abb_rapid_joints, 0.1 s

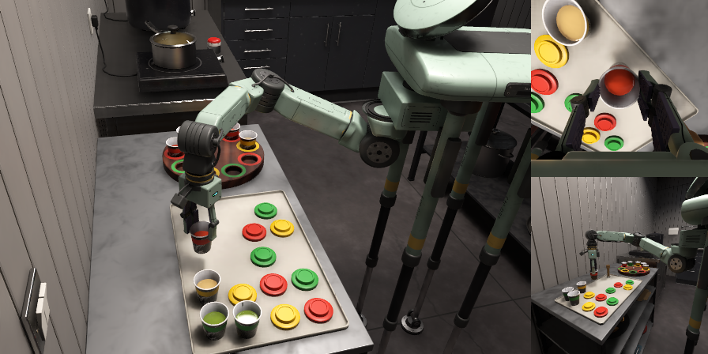R joints 14 111 -88 84 -70 93 16, 711 281 922, 1 0 -100, 82 -57 0, 50. Torso joints 585. Base. Camera 626 1120 1657, -6 -82 -57, -100 4 5
MoveAbsJ [14.2,110.8,-88.3,83.9,-69.7,93.4,15.7], vmax, fine, tool0;
g_MoveTo 50.3;
Set_torso [585.2];
Set_base [0.0,0.0,0.0];

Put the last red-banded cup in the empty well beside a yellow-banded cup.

MoveAbsJ [20.2,113.2,-85.0,88.0,-67.0,95.5,15.5], vmax, fine, tool0;
g_MoveTo 46.1;
Set_base [-0.2,-0.1,0.0];
